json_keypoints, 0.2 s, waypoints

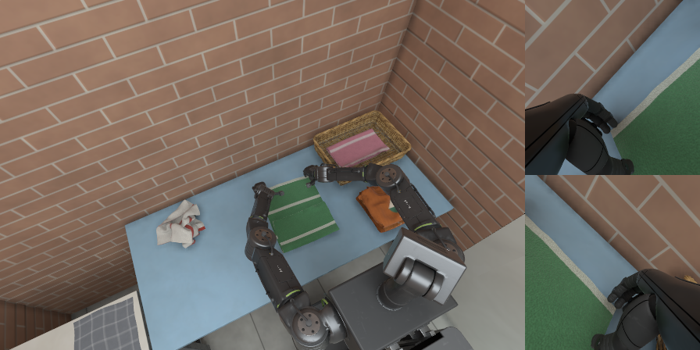R 669 -151 41, -1 0 -100, 100 0 -1, 44, tips 13 11 104, 18 67 105, 3 68 105, -10 68 102, -23 70 92. L 695 85 42, -1 -1 -100, -99 14 1, 44, tips 13 -11 104, 18 -67 105, 3 -68 105, -11 -68 102, -23 -70 91. Base. Camera 41 291 1328, 50 -16 -85, -42 -91 -7
{"right": {"points": [670.9, -151.1, 161.4, 637.6, -150.7, 41.8, 701.3, -150.7, 41.0], "thumb": [12.6, 11.2, 104.1], "index": [17.7, 67.3, 105.0], "middle": [3.2, 67.9, 105.2], "ring": [-10.2, 67.9, 102.1], "little": [-23.4, 70.0, 91.8]}, "left": {"points": [696.8, 85.7, 161.6, 663.6, 89.4, 42.0, 726.8, 80.5, 41.2], "thumb": [12.6, -11.1, 104.4], "index": [17.6, -67.5, 105.3], "middle": [3.3, -67.6, 105.1], "ring": [-10.6, -67.9, 102.0], "little": [-23.5, -70.0, 91.3]}, "base": [0.0, 0.0, 0.000]}

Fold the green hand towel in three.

{"right": {"points": [679.3, -152.2, 150.3, 651.6, -152.0, 29.3, 714.9, -152.1, 31.4], "index": [17.7, 67.4, 105.0], "middle": [3.3, 67.2, 105.2], "ring": [-10.2, 68.0, 102.1], "little": [-23.3, 69.3, 91.8]}, "left": {"points": [705.7, 84.3, 149.1, 678.2, 87.8, 28.1, 741.5, 79.1, 30.4], "thumb": [12.7, -11.4, 104.4], "index": [17.6, -68.0, 105.3], "middle": [3.3, -68.0, 105.0], "ring": [-10.6, -68.4, 102.0], "little": [-23.4, -70.0, 91.3]}, "base": [0.0, -0.3, 0.000]}
